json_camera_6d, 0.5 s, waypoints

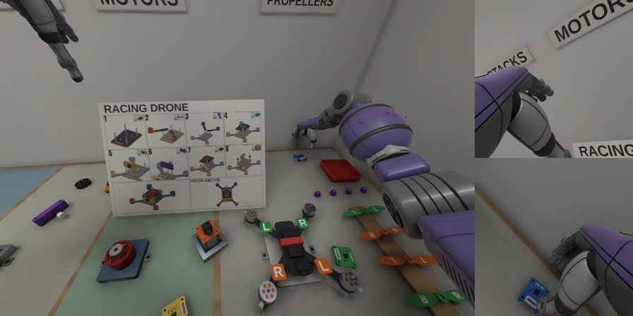R 255 -47 624, -1 80 60, -41 -55 73, 50, tips 15 14 124, 24 79 125, 6 79 125, -10 40 66. L -305 -192 290, -11 42 90, 46 83 -33, 96, tips 15 12 123, 21 -106 124, 4 -106 125, -13 -107 122. Base. Head 2 37. Camera 391, 0 -80 -60
{"right": {"position": [0.255, -0.047, 0.624], "rotation": [-0.914, 0.237, -0.329, -0.405, -0.553, 0.728], "gripper": 0.050, "thumb": [0.015, 0.014, 0.124], "index": [0.024, 0.079, 0.125], "middle": [0.006, 0.079, 0.125], "ring": [-0.010, 0.040, 0.066]}, "left": {"position": [-0.305, -0.192, 0.290], "rotation": [0.881, -0.374, 0.288, 0.458, 0.826, -0.329], "gripper": 0.096, "thumb": [0.015, 0.012, 0.123], "index": [0.021, -0.106, 0.124], "middle": [0.004, -0.106, 0.125], "ring": [-0.013, -0.107, 0.122]}, "base": [0.000, 0.000, 0.000], "head": [0.039, 0.640]}

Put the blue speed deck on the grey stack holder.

{"right": {"position": [0.255, -0.006, 0.647], "rotation": [-0.961, 0.163, -0.225, -0.277, -0.583, 0.764], "gripper": 0.050, "thumb": [0.015, 0.014, 0.124], "index": [0.024, 0.079, 0.126], "middle": [0.007, 0.079, 0.125], "ring": [-0.010, 0.040, 0.066]}, "left": {"position": [-0.304, -0.192, 0.290], "rotation": [0.882, -0.374, 0.287, 0.458, 0.826, -0.329], "gripper": 0.096, "thumb": [0.015, 0.012, 0.123], "index": [0.021, -0.106, 0.124], "middle": [0.004, -0.106, 0.125], "ring": [-0.013, -0.107, 0.122]}, "base": [0.000, 0.000, 0.000], "head": [0.039, 0.640]}
